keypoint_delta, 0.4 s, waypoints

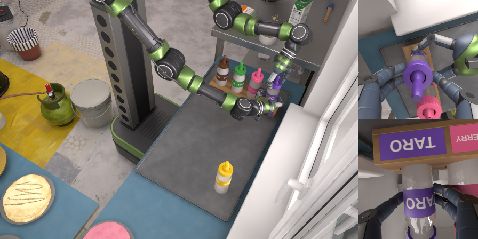R 419 1037 932, 49 34 80, -85 0 53, 47, tips 0 -32 145, 12 33 147, -12 33 146. L 421 961 937, 0 100 0, -78 0 -62, 46, tips 0 33 145, 12 -31 146, -12 -31 146. Base. Camera 1137, -1 79 61, 100 1 0

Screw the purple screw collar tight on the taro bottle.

R499500501488500507513500491t500522494i500481495m500480495 L500500501545499468456500532t500503500i500497500m500497500 B500500500
